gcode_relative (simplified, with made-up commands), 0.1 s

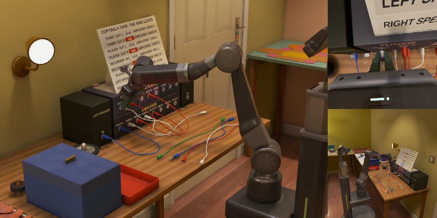R 660 171 953, 49 0 -87, 1 -100 1, 11. Base. Camera -775 1728 1738, 58 -74 -35, -79 -62 -1

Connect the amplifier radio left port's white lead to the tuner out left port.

G91 G1 X4.3 Y0.2 Z0.5 A0.2 B-0.4 C0.0 S0.0
